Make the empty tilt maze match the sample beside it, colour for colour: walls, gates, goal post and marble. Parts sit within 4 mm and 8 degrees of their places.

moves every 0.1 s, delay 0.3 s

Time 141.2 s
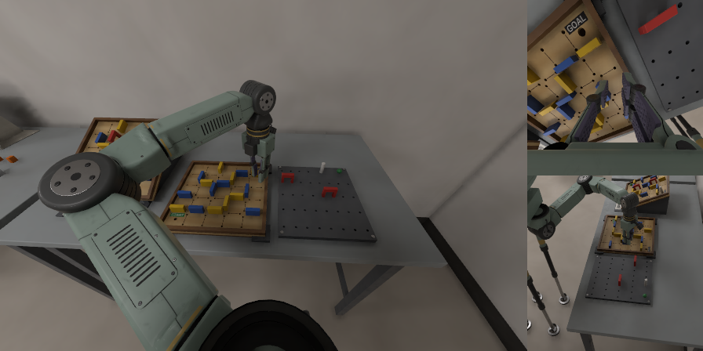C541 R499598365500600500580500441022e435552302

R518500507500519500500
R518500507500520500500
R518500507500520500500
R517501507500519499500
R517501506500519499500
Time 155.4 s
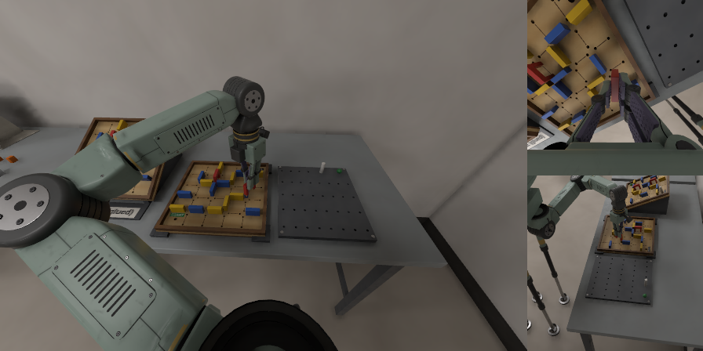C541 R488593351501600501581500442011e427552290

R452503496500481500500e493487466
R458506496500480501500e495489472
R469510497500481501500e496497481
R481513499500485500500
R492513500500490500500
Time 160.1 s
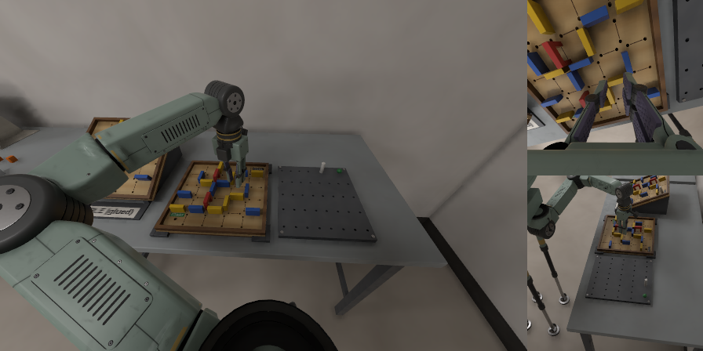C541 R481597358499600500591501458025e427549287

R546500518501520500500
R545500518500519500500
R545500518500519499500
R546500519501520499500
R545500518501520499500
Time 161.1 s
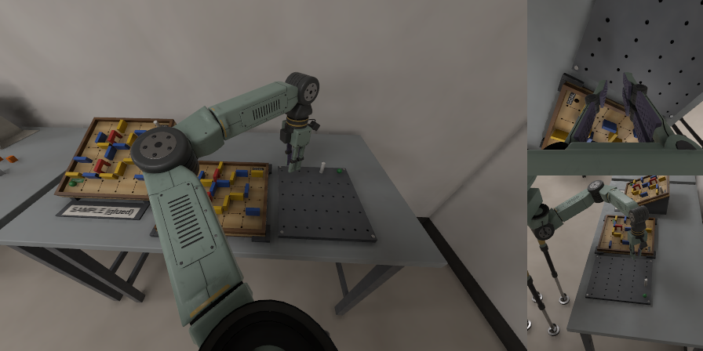C541 R528597377500600500542500409025e459551321

R544503518500519499500
R538507516500517500500
R528510512501513500500
R516509507501508499500
hold
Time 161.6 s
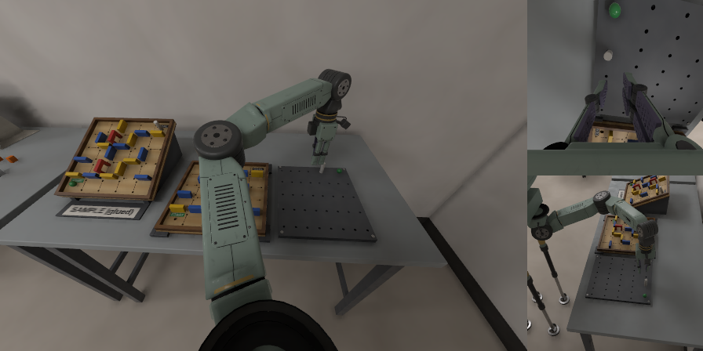C541 R552597386500600499508499400025e482553332

R501501501501501500500
hold
hold
R499507500
R499514500
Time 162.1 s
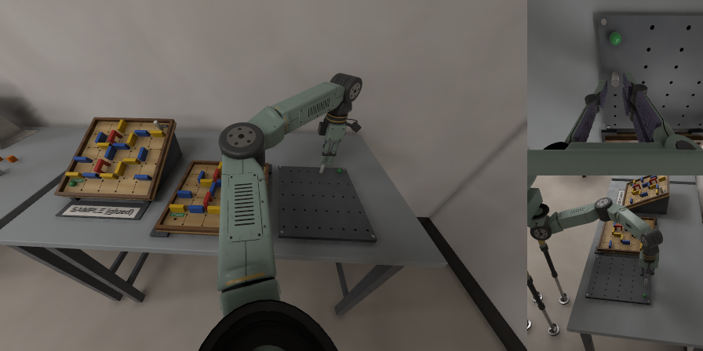C541 R560600389500600500494500400025e491555334

R499516500
R500511500
R500506500
R500504500
hold
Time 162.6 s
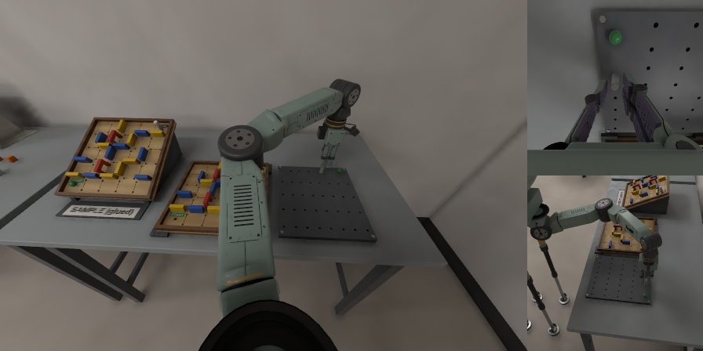C541 R560605389500600500494500400025e490557334

hold
R500500500500500500475
hold
hold
hold
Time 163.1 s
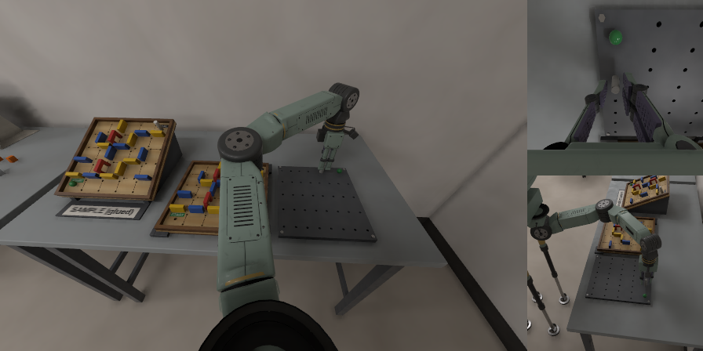C541 R560607389500600500494500400025e489558334

hold
hold
hold
hold
R500498500
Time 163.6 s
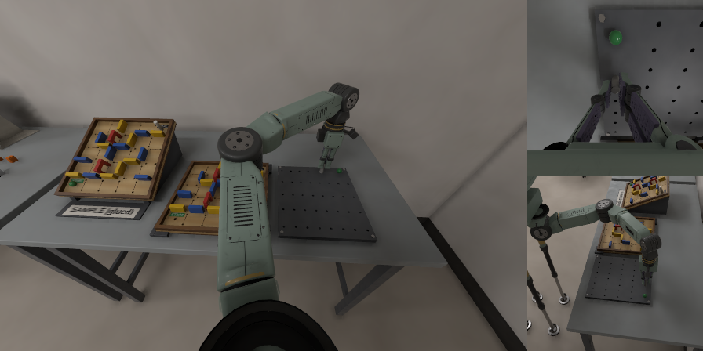C541 R560607389500600500494500400012e489558334

R500492500
R499485500
R495477500
R489472500
R475474500
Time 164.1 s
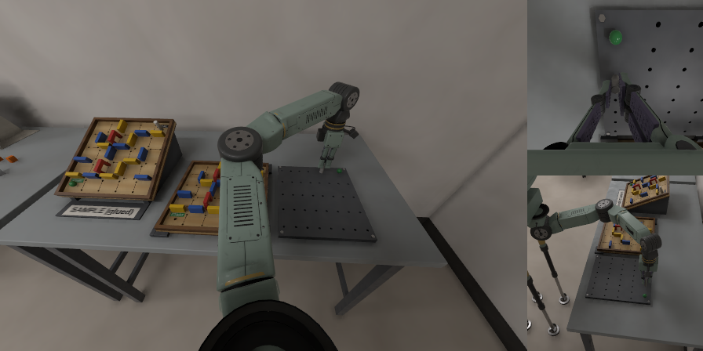C541 R560605389500600500494500400011e489557334

R460481501
R449490501
R445496500
R443499500
R444500501
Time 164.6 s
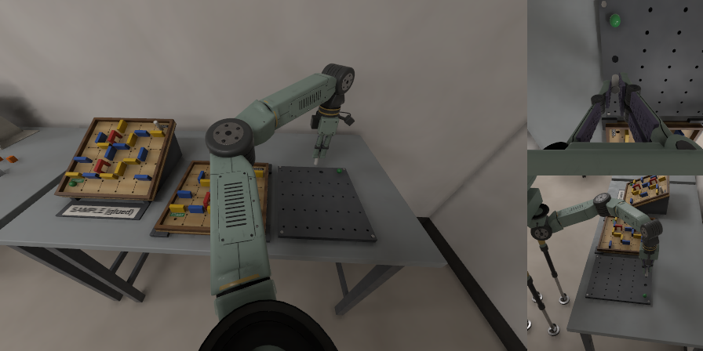C541 R550593389500600501494501400011e483552331

R443501501
R444501501
R447502501
R451505501
R461510500
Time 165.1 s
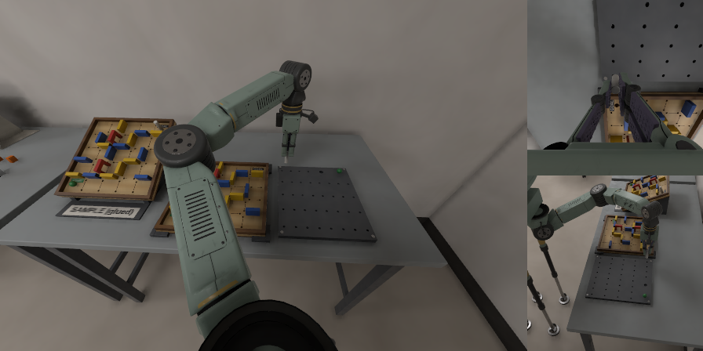C541 R521592390501600500494501400011e462552324

R471515500
R484516500
R493515500
R499509500
hold
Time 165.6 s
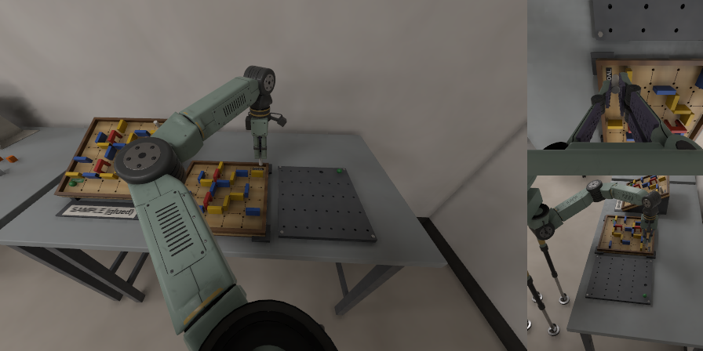C541 R498596390500600500494500400011e449555316

hold
R500500500
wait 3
R500501500
hold
hold
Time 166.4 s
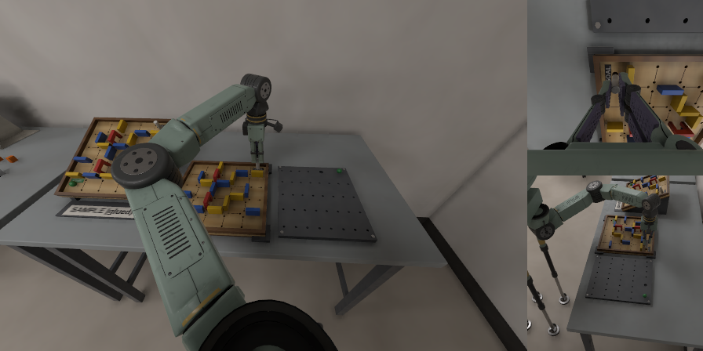C541 R496600390500600500494500400011e448557316

hold
R500504500
R500508500
R500511500
R500511500
R499510500
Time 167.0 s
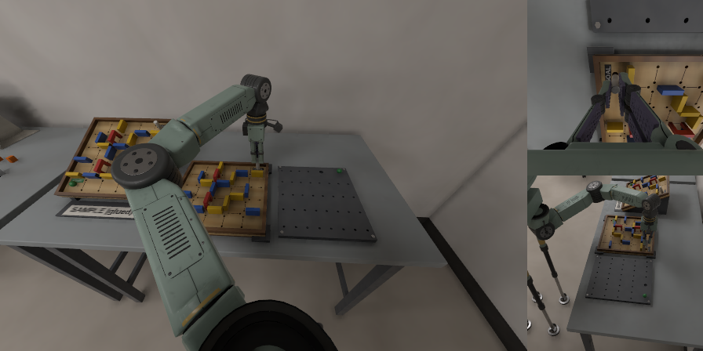C541 R496601390500600500494500400011e447557316

R499509501
hold
R500502500
hold
hold
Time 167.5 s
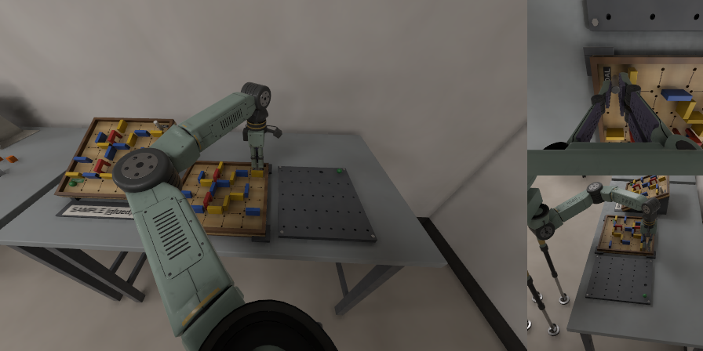C541 R496606390500600500494500400011e447560316

R500502500500500500510
R500502500500500500509
hold
hold
R500495500
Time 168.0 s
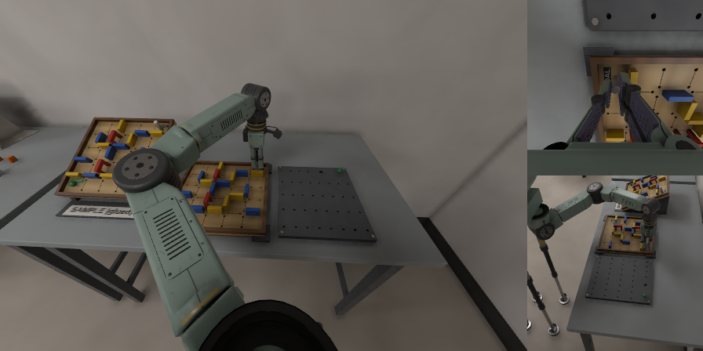C541 R496607390500600500494500400011e446560316

R500486500
R506479500
R517476500
R531481499500500500509e517494511
R543489499
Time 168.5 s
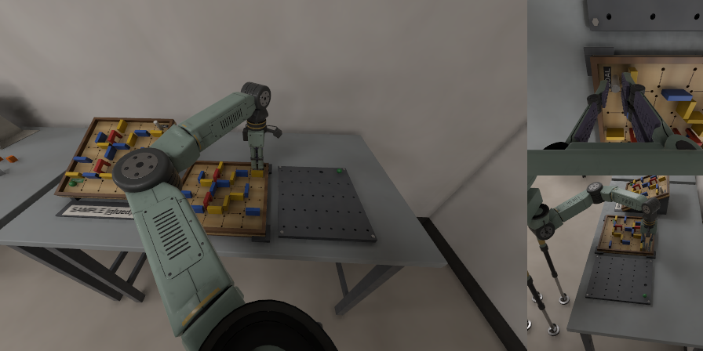C541 R496605390500600500494500400020e447559316

R550496499
R552499499
R552499499
R552500499
R553500499
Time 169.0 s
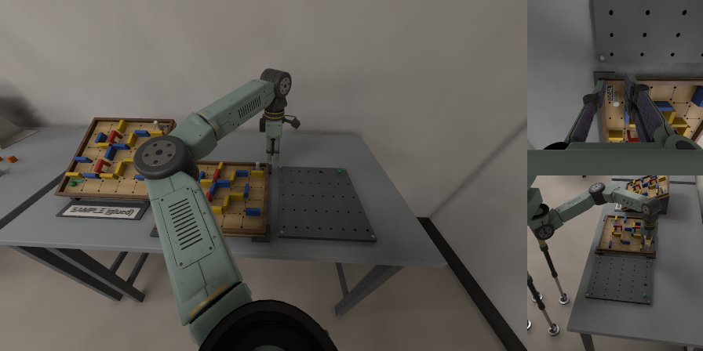C541 R513597390500600500494500400029e457555322

R553501499
R552500498
R552500498
R552500499
R552502499
